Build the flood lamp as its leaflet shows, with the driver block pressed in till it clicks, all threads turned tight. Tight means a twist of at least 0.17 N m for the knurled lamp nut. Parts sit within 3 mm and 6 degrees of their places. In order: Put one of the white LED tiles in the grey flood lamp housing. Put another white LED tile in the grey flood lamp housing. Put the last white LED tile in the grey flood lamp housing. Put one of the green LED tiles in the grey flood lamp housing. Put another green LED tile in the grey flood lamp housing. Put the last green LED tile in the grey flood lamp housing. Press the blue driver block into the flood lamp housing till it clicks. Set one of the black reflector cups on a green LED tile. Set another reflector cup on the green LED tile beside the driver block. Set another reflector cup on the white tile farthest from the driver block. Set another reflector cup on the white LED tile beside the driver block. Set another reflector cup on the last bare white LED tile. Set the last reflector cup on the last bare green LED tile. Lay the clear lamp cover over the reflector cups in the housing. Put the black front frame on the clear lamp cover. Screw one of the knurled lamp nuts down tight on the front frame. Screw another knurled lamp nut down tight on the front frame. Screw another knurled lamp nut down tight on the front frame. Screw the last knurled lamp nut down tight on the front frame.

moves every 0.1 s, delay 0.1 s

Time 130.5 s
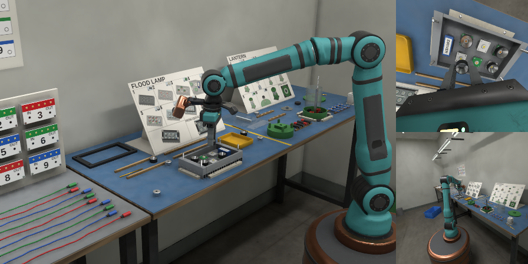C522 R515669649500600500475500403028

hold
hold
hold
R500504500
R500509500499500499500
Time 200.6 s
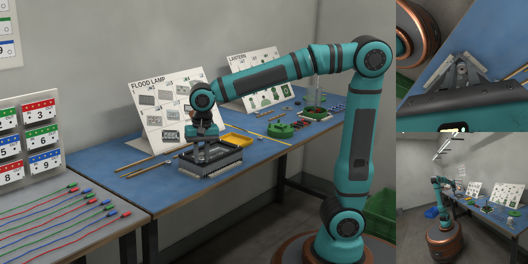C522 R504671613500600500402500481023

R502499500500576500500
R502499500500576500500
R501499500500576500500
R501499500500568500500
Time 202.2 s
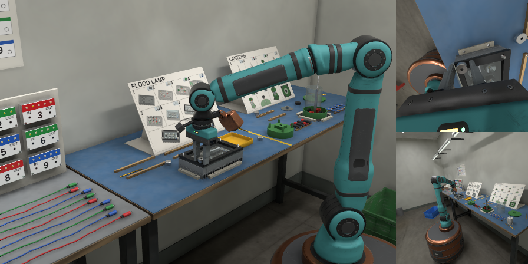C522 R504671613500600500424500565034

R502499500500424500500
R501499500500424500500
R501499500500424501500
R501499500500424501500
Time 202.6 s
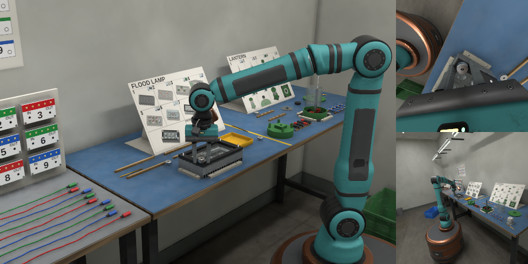C522 R504671613501600500400501500034

R501498500500424501500
R501498500500424500500
R501499500500424500500
R501499500499424500500
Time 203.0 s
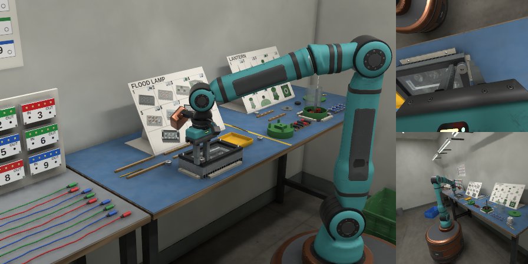C522 R504671613501600500439501421034

R502499500499424501500
R502498500499428501500
R502498500500446501500
hold
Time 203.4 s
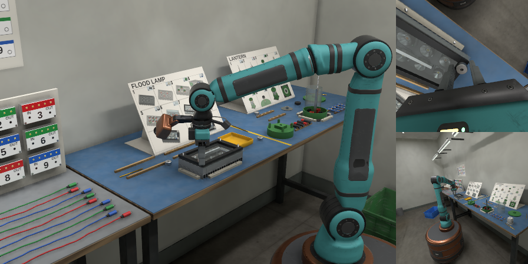C522 R504671613500600500514500401034

R501499501500487500500
hold
hold
R501499500
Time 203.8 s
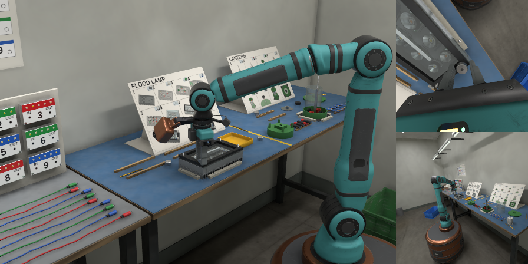C522 R504671613500600500532500405034

R501499500500504500466
R501499500500521500500
R501499500500542500500
R501499500500559500500
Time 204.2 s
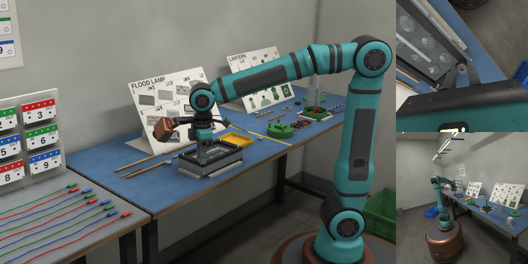C522 R504671613500600500528500404024

R501499500500568500500
R501499500500570500500
R501499500500571500500
R501499500501571500500
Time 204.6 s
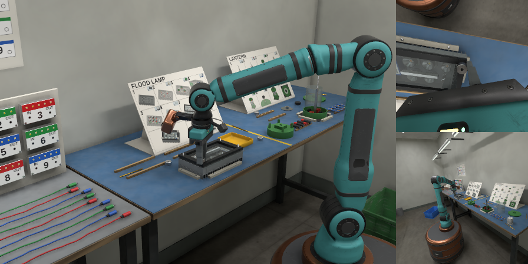C522 R504671613500600500455500411023

R501499500501571500500
R501499500501572500500
R501499501501568500500
R501499501500550500500
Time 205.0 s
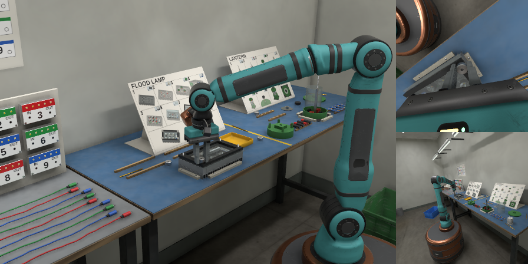C522 R504671613500600500406500466023

R502499501500529500500
hold
hold
hold
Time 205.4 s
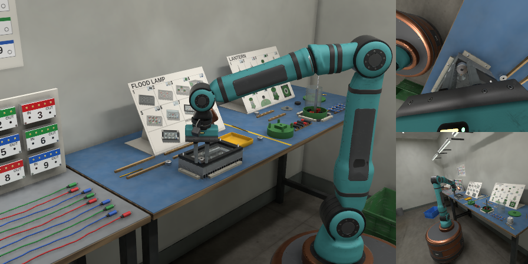C522 R504671613500600500400500500023

hold
R502499501500517500500
R502499501500534500500
R502499501500549500500
R502499501500552500500
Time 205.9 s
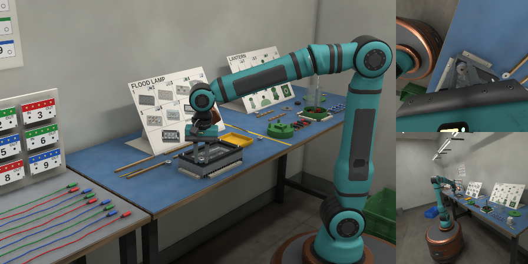C522 R504671613500600500401500513023

R502499500500540499500
hold
hold
hold
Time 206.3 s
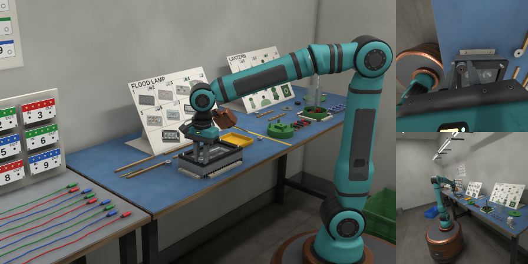C522 R504671613500600500417500555023

R502499500500502500500
hold
hold
R502499500500501500511
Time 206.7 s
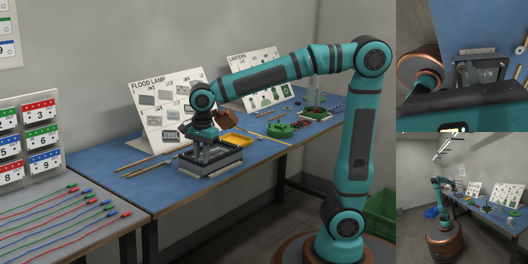C522 R504671613500600500418500557023

hold
hold
hold
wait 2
R501489500
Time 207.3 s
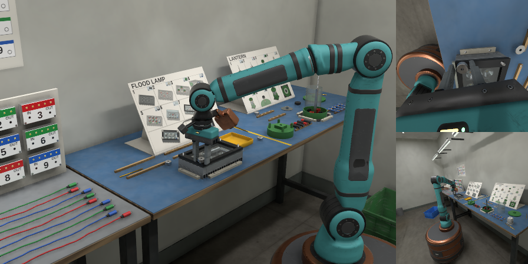C522 R504671613500600500419500558034

R499481501500497500500
R493474506500485500500
R486474512500470500500
R479480518500455500500
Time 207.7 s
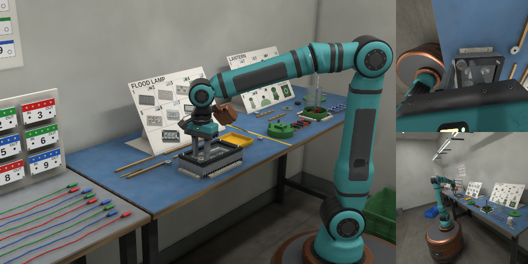C522 R503666613500600500415500552034

R474486522500445500500
R473493524500440500500
R471497525500438501500
R471500525500437501500
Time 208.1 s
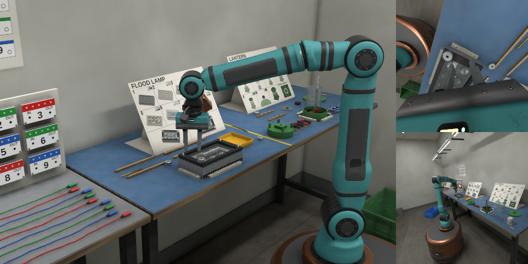C522 R495663620501600500400501499034

R471502525500437501500
R471503525500437501500
R471505525500438501500
R471506525500438501500
